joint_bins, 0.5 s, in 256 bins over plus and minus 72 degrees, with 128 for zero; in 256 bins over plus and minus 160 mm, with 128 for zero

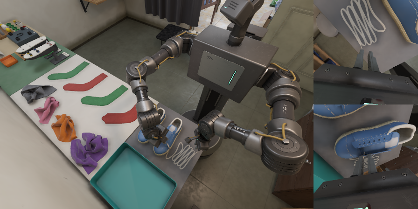R joints 93 8 -104 73 -72 28 66, 526 -39 101, -30 23 -93, -95 -7 29, 12. L joints 101 16 -115 122 -65 -7 146, 429 116 81, 7 -3 -100, -73 -68 -3, 14. Torso joints 720. Base. Camera 767 147 920, -41 -39 -83, -65 76 -4

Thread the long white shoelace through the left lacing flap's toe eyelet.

132 125 116 131 133 130 132 56 125 131 126 118 128 134 132 32 128 128 128 128
